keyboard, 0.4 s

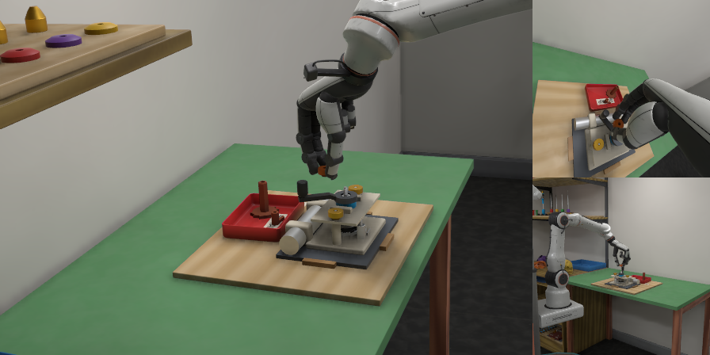R 74 489 1401, -1 100 -1, -47 0 89, 17, tips 21 44 177, 34 81 178, 9 84 177, -14 60 80, -31 60 73. Base. Camera 659, -2 34 94, 100 6 0

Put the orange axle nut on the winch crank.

> d33 f22 w10 x15
